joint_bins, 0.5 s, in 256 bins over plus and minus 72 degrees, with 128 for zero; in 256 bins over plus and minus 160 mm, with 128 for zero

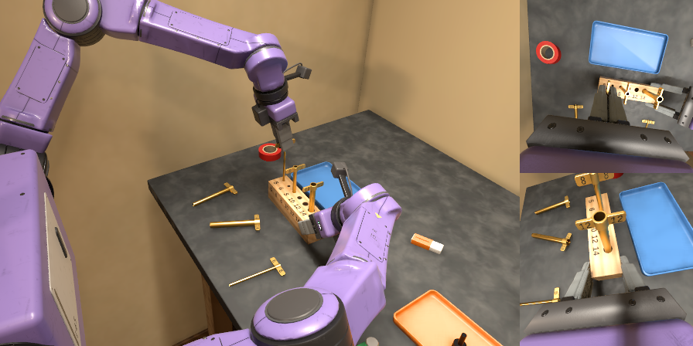R joints 101 11 63 62 141 57 -85, 595 86 43, -4 71 -70, 100 5 0, 50. L joints 147 24 26 89 118 68 13, 594 238 156, 26 2 -97, 6 -100 0, 7. Torso joints 666. Camera 220 -481 658, 32 74 -59, 91 -40 -1

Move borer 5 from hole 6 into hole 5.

128 128 128 128 128 128 128 113 126 129 128 127 129 127 127 0 128
